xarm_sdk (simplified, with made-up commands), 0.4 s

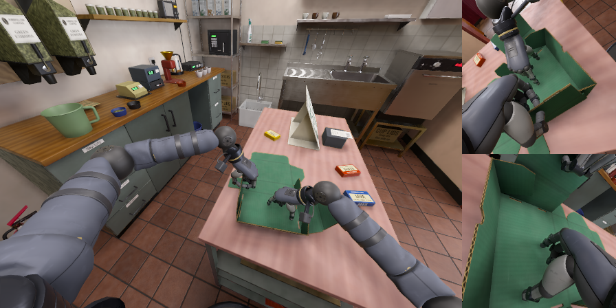R 509 -99 16, 1 0 -100, 46 89 0, 59, tips 13 -3 124, 14 97 126, 6 43 73, -10 41 65, -22 39 58. L 510 61 119, 1 18 -98, -1 98 18, 0, tips 18 -34 107, 20 -48 104, 7 -46 64, -10 -45 59, -22 -41 51. Base. Camera 130 18 598, 75 17 -64, 23 -97 0
right.set_servo_cartesian([508.5, -98.8, 15.7, 179.9, 0.7, 152.8])
right.set_gripper_position(518)
right.move_thumb(13.2, -3.5, 124.4)
right.move_index(13.7, 96.9, 125.7)
right.move_middle(6.4, 43.2, 73.0)
right.move_ring(-9.9, 40.7, 64.7)
right.move_little(-21.5, 39.5, 58.4)
left.set_servo_cartesian([509.7, 60.9, 119.1, 169.8, 0.4, -179.6])
left.set_gripper_position(0)
left.move_thumb(18.1, -33.8, 107.2)
left.move_index(20.4, -48.2, 103.6)
left.move_middle(6.5, -45.9, 63.7)
left.move_ring(-10.2, -45.1, 59.2)
left.move_little(-21.6, -41.4, 50.7)
base.move(0.0, 0.0, 0.0)

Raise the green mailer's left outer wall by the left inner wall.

right.set_servo_cartesian([506.6, -100.1, 1.4, 181.0, 0.2, 152.9])
right.set_gripper_position(516)
right.move_thumb(15.2, -3.6, 124.6)
right.move_index(14.9, 96.7, 125.5)
right.move_middle(6.4, 43.2, 73.1)
right.move_ring(-9.9, 40.7, 64.8)
right.move_little(-20.8, 39.5, 57.6)
left.set_servo_cartesian([515.2, 114.0, 106.9, 178.2, 0.3, -179.2])
left.set_gripper_position(86)
left.move_thumb(17.2, -25.5, 106.5)
left.move_index(18.3, -60.0, 105.0)
left.move_middle(6.5, -44.6, 66.1)
left.move_ring(-10.2, -44.9, 60.5)
left.move_little(-21.6, -40.4, 51.7)
